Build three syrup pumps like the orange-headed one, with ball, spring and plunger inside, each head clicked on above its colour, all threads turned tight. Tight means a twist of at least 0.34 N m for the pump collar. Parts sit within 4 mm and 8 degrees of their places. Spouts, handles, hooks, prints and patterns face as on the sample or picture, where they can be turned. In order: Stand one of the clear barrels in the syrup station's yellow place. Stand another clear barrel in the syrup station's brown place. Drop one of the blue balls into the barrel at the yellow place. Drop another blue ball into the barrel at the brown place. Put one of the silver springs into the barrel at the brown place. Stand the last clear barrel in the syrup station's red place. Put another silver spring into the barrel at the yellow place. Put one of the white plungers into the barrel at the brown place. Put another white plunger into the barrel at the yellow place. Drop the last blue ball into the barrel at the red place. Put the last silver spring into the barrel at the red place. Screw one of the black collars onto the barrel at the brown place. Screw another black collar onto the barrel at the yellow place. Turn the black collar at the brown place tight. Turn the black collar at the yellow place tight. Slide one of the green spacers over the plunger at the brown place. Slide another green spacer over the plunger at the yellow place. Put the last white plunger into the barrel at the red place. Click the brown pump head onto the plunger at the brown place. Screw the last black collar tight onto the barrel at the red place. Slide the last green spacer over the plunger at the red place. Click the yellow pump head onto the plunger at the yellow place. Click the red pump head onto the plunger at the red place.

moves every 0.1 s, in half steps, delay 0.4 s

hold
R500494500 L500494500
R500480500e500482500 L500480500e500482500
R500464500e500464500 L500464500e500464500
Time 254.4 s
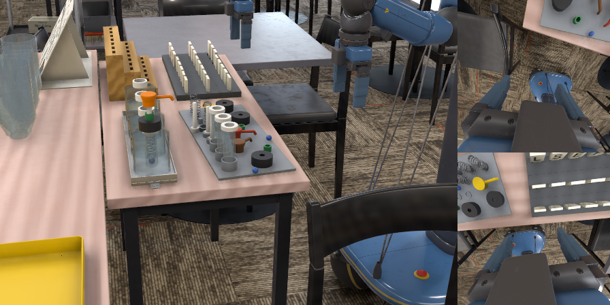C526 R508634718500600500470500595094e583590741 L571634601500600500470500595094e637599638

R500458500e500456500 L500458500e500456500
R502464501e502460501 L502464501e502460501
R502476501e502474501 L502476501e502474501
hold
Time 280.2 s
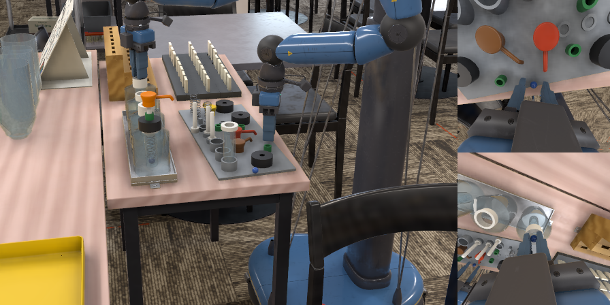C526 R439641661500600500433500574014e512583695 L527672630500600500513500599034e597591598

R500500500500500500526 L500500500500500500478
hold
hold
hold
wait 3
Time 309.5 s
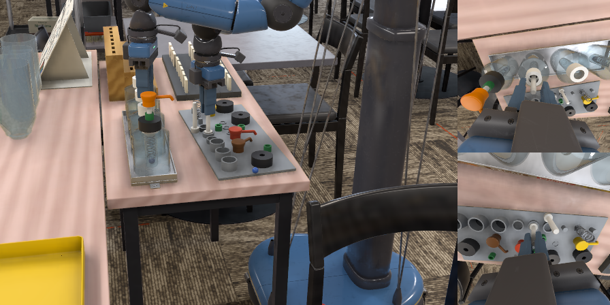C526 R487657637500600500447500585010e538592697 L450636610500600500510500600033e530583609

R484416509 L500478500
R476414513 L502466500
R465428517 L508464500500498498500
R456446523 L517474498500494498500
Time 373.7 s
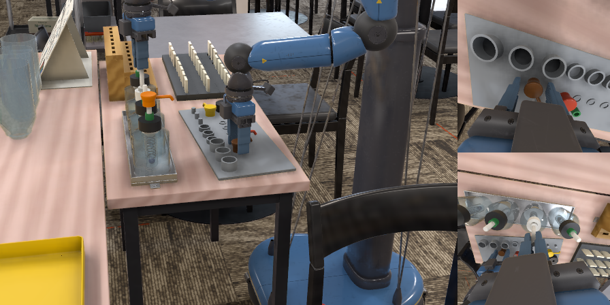C526 R445627635500600500449500586010e509577682 L507672614500600500462500593054e584594607

hold
hold
hold
R500506500500502500540 L498500500500500500470
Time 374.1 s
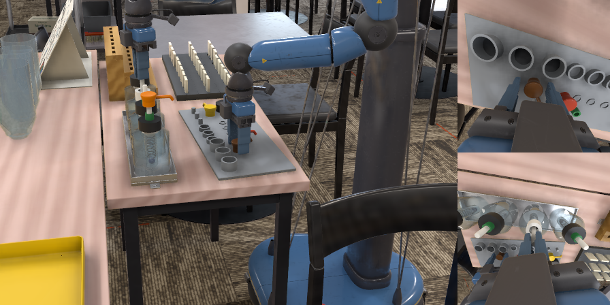C526 R445634635500600500449500586010e509578683 L507672614500600500462500593054e584594607

R500506500500502500540
R500506500500500500540
R500506500500500500540
R500502500500500500540
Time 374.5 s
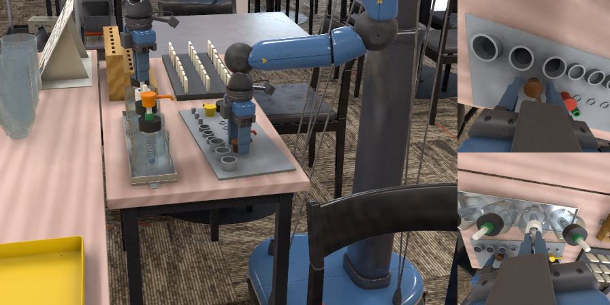C526 R445635635500600500449500586010e509578683 L507672614500600500462500593054e584594607

R500498500500500500538
hold
hold
hold
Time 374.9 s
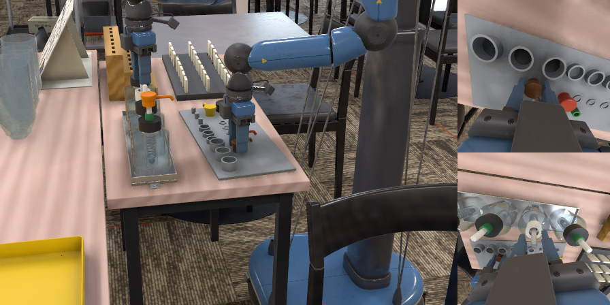C526 R445636635500600500450500586040e509578683 L507672614500600500462500593035e584594607

hold
hold
R500496500 L500496500
R501490502 L500490500
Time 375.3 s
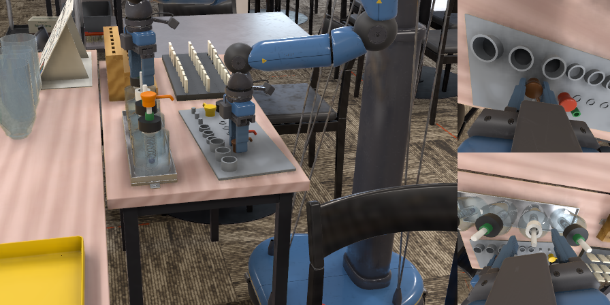C526 R445635635500600500450500586071e509578683 L507672614500600500462500593033e584594607

R503482503 L500478500
R508478508500498500500 L498464501
R519490517500496500500 L492444500500504498500
R531506528500494500500 L484430498500508498500
R544520541500490500500 L466426498500512500500
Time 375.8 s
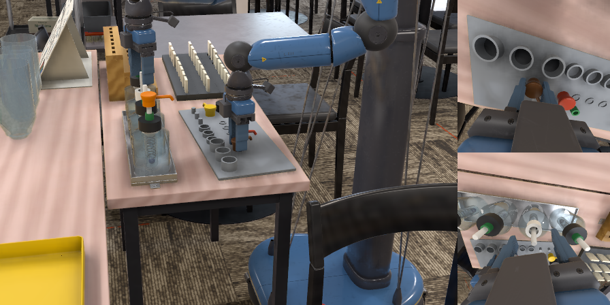C526 R445634636500600500450500586071e509578683 L507671614500600500462500593033e584594607

R557532554500488500500 L449428498500518500500
R567538563500486500500 L433434497500524500500
R571540566500484500500 L423438494500526500500
R573542566500484500500 L419440495500528500500
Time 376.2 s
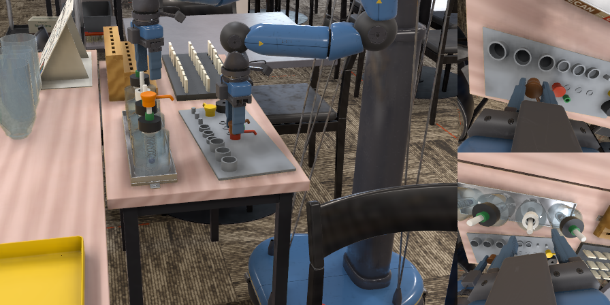C526 R450633640500600500446500584071e513581686 L504658614500600500466500594033e584594607

R572542568500486500500 L417442495500530500500
R572542568500486498500 L417442493500530500500
R573542566500484498500 L417444493500530500500
R574542569502484500500 L415448495500530500500
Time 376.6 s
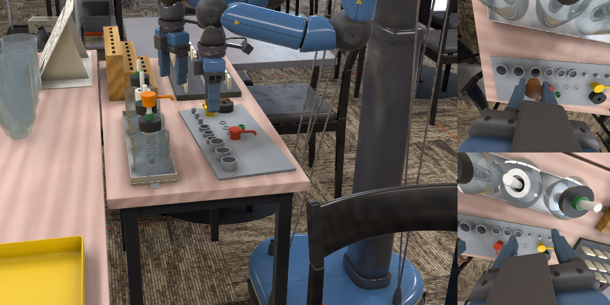C526 R465642654500600499437500578071e529590698 L488643613500600500484500599033e570594608

R572540568502486500500 L415456495500530502500
R564536558500488500500 L421472496500528502500
R552530549500488500500 L431488496500524500500
R537522535500492500500 L452496495500518500500
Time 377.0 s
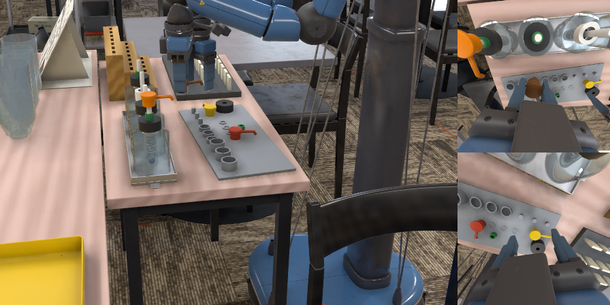C526 R481651670500600499428501570071e547594711 L469630611501600501508499600033e549591609

R524514520500496500500 L470500497500510502500
R512506509 L486500499500504502500
L496500499
hold
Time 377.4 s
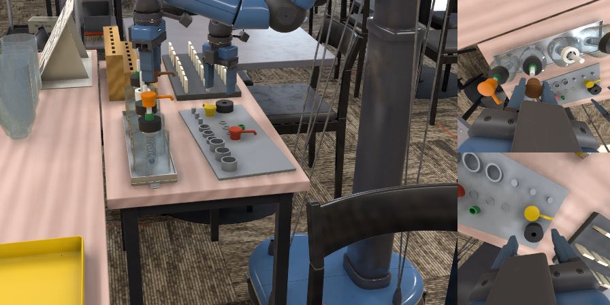C526 R495658682500600500422500562071e563593720 L453625610501600500528499596033e532584609

hold
R500506500 L500506500
R500514500 L500514502
R500520500500498500500 L500514502
R502526500 L500512500
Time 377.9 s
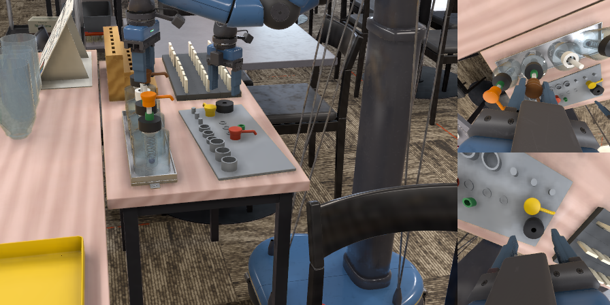C526 R497660684500600500421500562071e567593722 L450626610500600500531500595033e529582609

R502532500 L500516500
R500536500 L502520500
R500534500 L502526500
R498526500 L500534500
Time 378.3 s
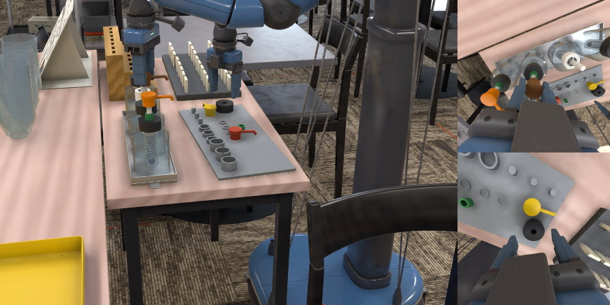C526 R497663684500600500421500561071e566593722 L450628610500600500531500595033e529582609

R497518497 L502538499
R497514497 L502542499
L500536498
L502532499
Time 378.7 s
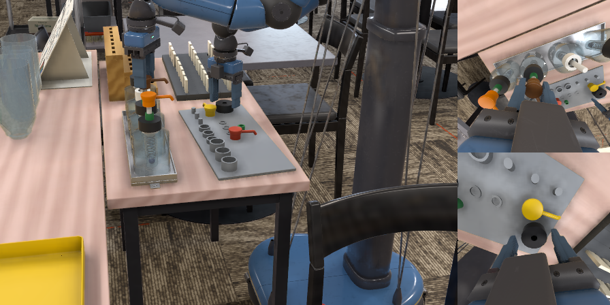C526 R497670684500600500421500561071e565593721 L450629610499600500531500595033e529582609

R494500499 L504518499
L502502499
R496500499 L502492499
L502488499
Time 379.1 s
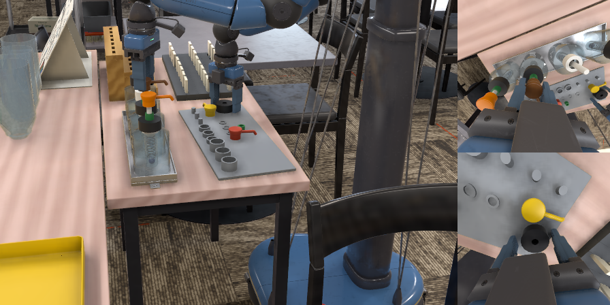C526 R498673684500600500421500561071e565593721 L450631610499600500531500595033e529582609

L502496500
L504508501
L502508500
hold
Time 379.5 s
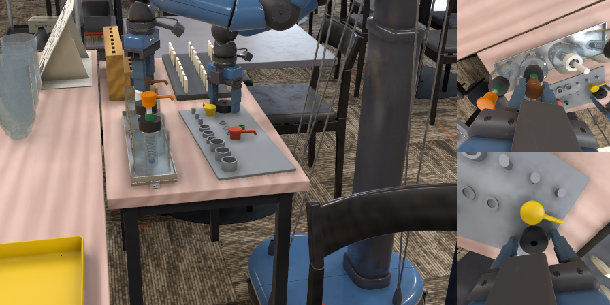C526 R497673684500600500421500561071e565593721 L450630610500600500531500595033e529582609

hold
hold
hold
R500500500500500500472 L502502500500500500514
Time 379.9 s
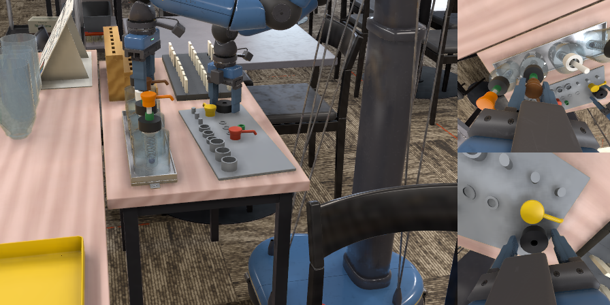C526 R497673684500600500421500561071e565593721 L450631610500600500531500595033e529582609

hold
hold
hold
hold
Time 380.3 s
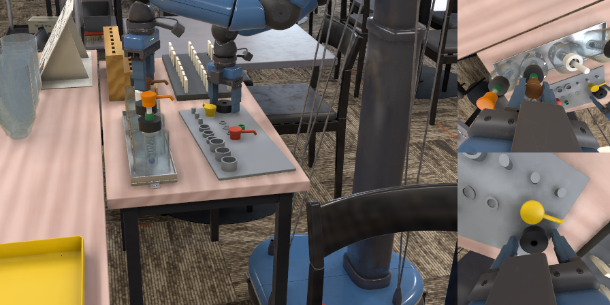C526 R497673684500600500421500561071e565593721 L450631610500600500531500595033e529582609

hold
hold
hold
L500498500
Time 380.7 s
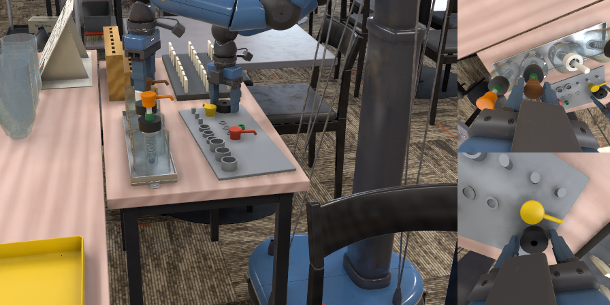C526 R497673684500600500421500561058e565593721 L450631610500600500531500595046e529582609

L500494500
L500484500
L500472500
L502466500
L507468504500498500500
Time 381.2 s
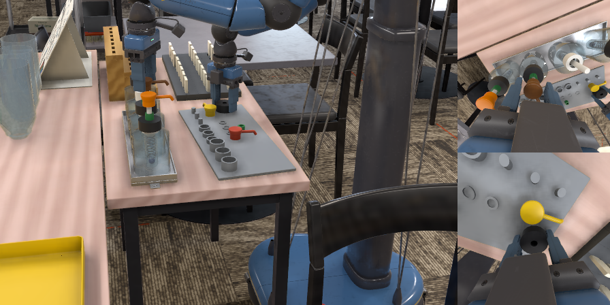C526 R497673684500600500421500561052e565593721 L450631610500600500531500595047e529582609

L520478513500494500500
L536492523500488500500
L554500533500482500500
L570500543500476500500
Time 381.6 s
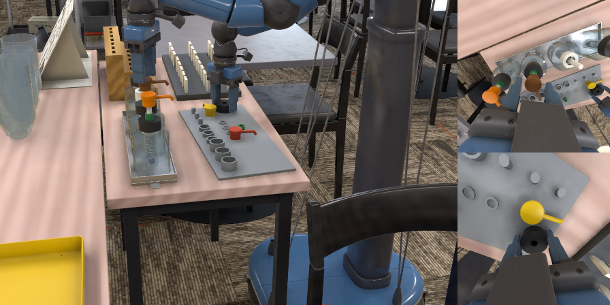C526 R497673684500600500421500561052e565593721 L450625610500600500531500595047e529582609

R500498500 L572502544500476500500
R500494500 L561506537500478500500
R500486500 L552520531500480500500
R500476500 L552536531500482498500
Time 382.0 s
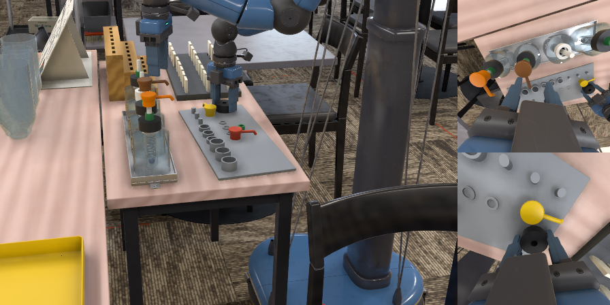C526 R497673684500600500421500561052e565593721 L460623616499600500520500598047e535585611

R499458498 L556550534500482498500
R497440495500496500500 L565560540500478498500
R492436492500492500500 L570566543502476499500
R485442486500488498500 L572568544502476500500
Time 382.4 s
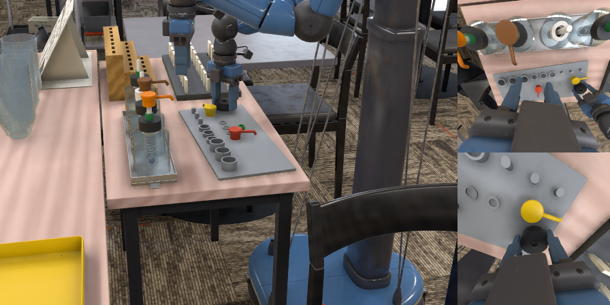C526 R497671684500600500421500561052e565593721 L473626624499600500503500600047e548590612

R475448476500480498500 L570568543500476500500
R465456467500474500500 L570566541500476500500
R459462464500470500500 L565562538502478500500
R456466461500466500500 L558554534502480500500
